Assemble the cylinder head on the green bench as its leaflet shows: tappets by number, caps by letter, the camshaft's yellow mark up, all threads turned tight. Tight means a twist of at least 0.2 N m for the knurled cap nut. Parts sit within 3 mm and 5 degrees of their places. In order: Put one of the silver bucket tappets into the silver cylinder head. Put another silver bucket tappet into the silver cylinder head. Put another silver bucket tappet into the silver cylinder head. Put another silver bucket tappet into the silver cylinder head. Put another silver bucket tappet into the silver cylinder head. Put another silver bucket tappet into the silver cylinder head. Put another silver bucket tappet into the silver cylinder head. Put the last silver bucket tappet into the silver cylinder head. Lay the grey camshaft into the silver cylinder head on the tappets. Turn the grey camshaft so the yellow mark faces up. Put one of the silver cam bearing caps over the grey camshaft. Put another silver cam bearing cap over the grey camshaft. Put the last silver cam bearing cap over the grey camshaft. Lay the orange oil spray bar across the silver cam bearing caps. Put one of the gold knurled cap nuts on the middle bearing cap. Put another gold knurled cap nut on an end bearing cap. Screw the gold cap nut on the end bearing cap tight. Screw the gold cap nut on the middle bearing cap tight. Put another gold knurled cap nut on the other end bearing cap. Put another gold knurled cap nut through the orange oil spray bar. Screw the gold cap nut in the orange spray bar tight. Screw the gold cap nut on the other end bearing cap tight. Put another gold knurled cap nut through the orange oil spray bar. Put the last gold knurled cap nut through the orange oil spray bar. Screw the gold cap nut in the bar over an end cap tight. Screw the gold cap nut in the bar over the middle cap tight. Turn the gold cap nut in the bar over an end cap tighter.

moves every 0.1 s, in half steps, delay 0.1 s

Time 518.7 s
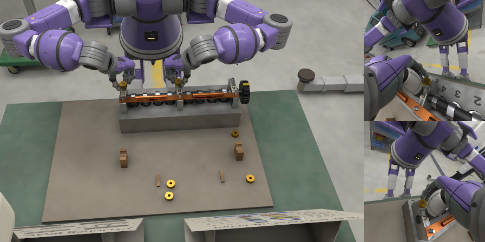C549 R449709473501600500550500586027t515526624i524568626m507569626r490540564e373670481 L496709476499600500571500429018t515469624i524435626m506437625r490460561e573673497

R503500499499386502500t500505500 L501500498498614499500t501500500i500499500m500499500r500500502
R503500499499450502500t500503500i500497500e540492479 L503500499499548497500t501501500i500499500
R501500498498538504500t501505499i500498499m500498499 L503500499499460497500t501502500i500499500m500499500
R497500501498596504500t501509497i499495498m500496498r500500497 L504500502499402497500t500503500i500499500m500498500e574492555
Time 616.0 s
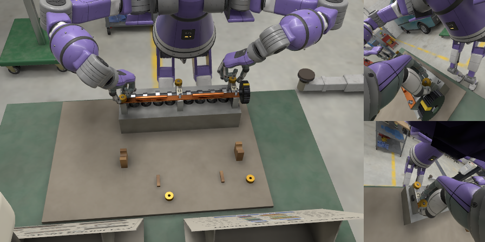C549 R451708456499600500563500578018t515530624i524562625m506564625r490540564e401657496 L543709480501600501598499479025t515472624i524431626m506432625r490459563e623667517

R500498500500526498500t501508498i499495499m500496499 L498498500500472504500
R500500498t501507498i499497499r500500497 L500500498500494502500r500500501
Rr500500497
hold
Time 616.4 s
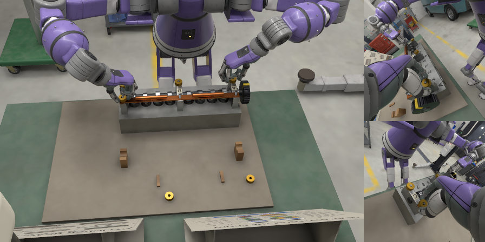C549 R451708456500600500583500556018t515530624i524562626m506563625r490540560e396659502 L543709481499600500600501509028t515475624i524431626m506431625r490459565e626667524

R500500500500508500500t501507499r500501498 L500500500500492500500t500497500i500504500m500503500
R500500500500544502500r500501498e479498533 L500502500500456500500t500496500i500506500m500505500
R500500500500580502500 L500500502500426500500i500506500m500505500
R498500500498600500500i499495499r500501499 L498498502500466500500t500497500i500502499m500505500
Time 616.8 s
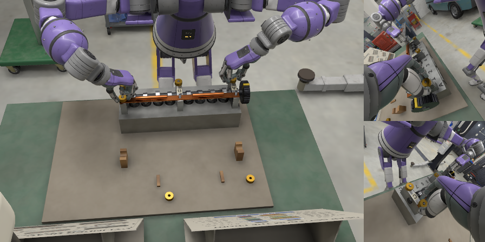C549 R451708456499600500589500546018t515530624i524563625m506563625r490541557e394659504 L543709480500600500598500521024t515472624i524434626m506434625r490459566e627667526

R498500500498600498500t501509498m500495498 L500500500500542500500t500497500m500501500e493498478
R500502500500602500500t501504499i500498499m500497499 L502502496500590500500i499505499m500502499
R500502500500606500500t501499500i500500499m500499500r500499500 L500500498500604500500t500494498i499507499m500504498r500500498
R500500500500576498500t500499500i500501500m500501500 L500500500500608500500t500491497i499510498m500506497r500500497e458498419
